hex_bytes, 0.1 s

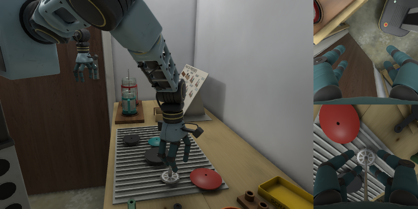R 53 357 521, 6 100 -4, -61 0 -79, 43, tips 19 -29 131, 19 30 131, -19 15 131, -19 -15 131. L -386 202 1076, 0 100 0, -44 0 -90, 80, tips 19 48 131, 19 -48 131, -19 -48 131, -19 48 131. Base. Camera 1201, 0 32 95, 100 1 0

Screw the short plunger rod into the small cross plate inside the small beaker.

7F87D18008367FC53E9D480080080080080080080080080080080080080080080080080080047A800800800800800800800800800800800800800800800
